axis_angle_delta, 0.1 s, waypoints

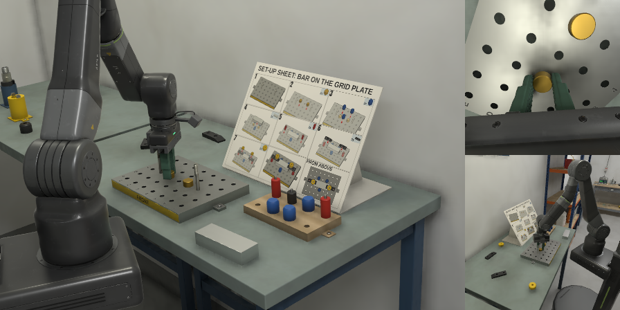R 317 303 899, 0 0 -100, -50 -87 0, 25. Camera 66 -1233 1547, 25 90 -37, 95 -29 -7

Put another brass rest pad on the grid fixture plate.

position: 0.0 0.0 0.0; rotation: 0.73 0.12 0.67 0.6; gripper: 3.7
